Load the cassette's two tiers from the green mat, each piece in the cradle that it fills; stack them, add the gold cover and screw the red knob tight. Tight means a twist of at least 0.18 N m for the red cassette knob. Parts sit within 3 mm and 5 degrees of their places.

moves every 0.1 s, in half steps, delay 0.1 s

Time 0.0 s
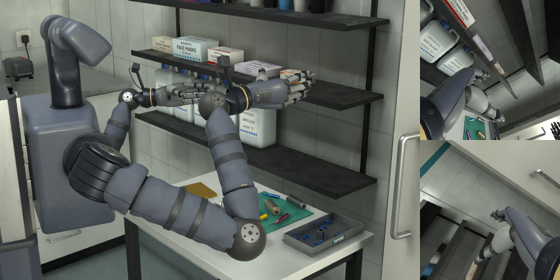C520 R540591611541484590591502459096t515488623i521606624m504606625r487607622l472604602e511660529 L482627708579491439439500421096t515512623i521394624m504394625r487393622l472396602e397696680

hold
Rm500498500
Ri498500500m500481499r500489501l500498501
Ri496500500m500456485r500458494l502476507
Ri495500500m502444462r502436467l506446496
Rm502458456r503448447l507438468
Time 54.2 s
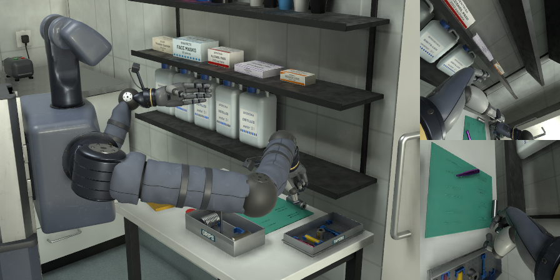C520 R551689633534593486496517598004t518533606i518561608m506543574r490540566l479539560e518640540 L482627708579491439439500421096t515512623i521394624m504394625r487393622l472396602e397695680

R443496546508436501500
R444498547510436502500
R444498547510436502500
R446500547509436504500
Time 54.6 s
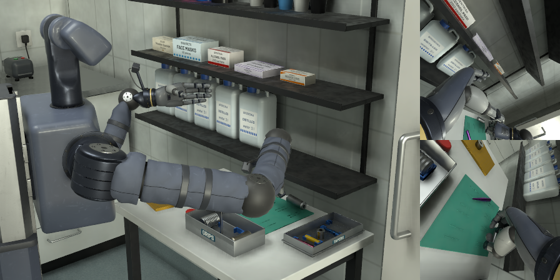C520 R539688644535593508451511587004t518533606i518561608m506543574r490540566l479539560e517643545 L482627708579491439439500421096t515512623i521394624m504394625r487393622l472396602e397695680

R449500546507438505500
R452502545507442505500
R455502542507446505500
R462506536505452504500
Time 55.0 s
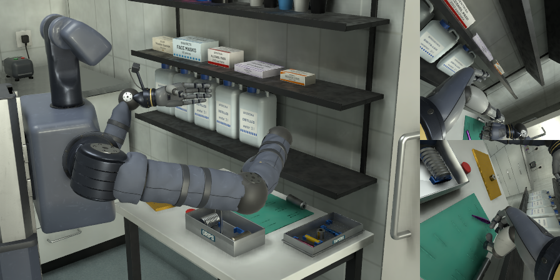C520 R527688655524593527418504557004t518533606i518561608m506543574r490540566l479539560e513646557 L482627708579491439439500421096t515512623i521394624m504394625r487393622l472396602e397695680

R468512530505458504500
R477512521503470503500
hold
hold
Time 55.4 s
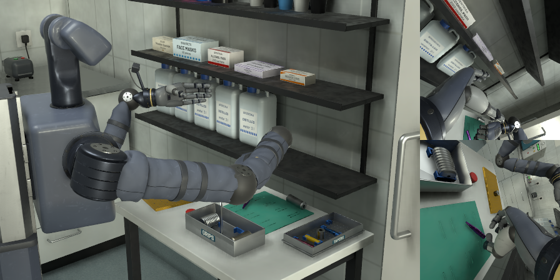C520 R520690662511593536404500529004t518533606i518561608m506543574r490540566l479539560e508646570 L482627709579491439439500421096t515512623i521394624m504394625r487393622l472396602e397695680

hold
hold
hold
R502518505t500496500i500504500e498500506
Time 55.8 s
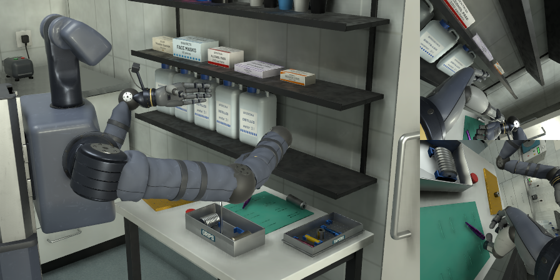C520 R520690662510593536404500528004t518533606i518561608m506543574r490540566l479539560e508646570 L482627708579491439439500421096t515512623i521394624m504394625r487393622l472396602e397695680

R503538508499500497500t500495500e495500513
R501548507e493502512
R500544504e494502510
R501538503e494504510
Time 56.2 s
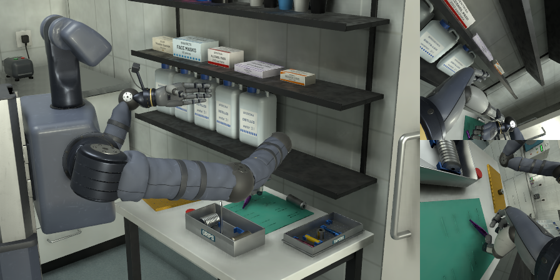C520 R520697664511593535404501528010t518529606i518565608m506543574r490540566l479539560e507646572 L482627708579491439439500421096t515512623i521394624m504394625r487393622l472396602e397695680

R502528501e495504507
R500516500
Ri499501500
Ri499501500
